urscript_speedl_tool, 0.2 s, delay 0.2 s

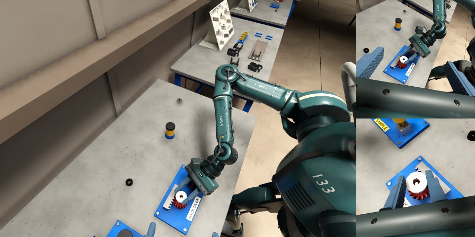R 61 645 233, -63 66 -41, -54 1 84, 36. L 40 410 72, 17 44 88, 98 -9 -15, 110. Base. Camera 736, 6 74 67, 100 -7 0

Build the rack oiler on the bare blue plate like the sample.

speedl(in_tool([-0.018, 0.000, 0.015, 0.00, 0.00, 0.00]), a=5) # right
rq_move(186) # right
speedl(in_tool([0.000, 0.000, 0.000, 0.00, 0.00, 0.00]), a=5) # left
rq_move(0) # left
set_base([0.000, 0.000, 0.00])
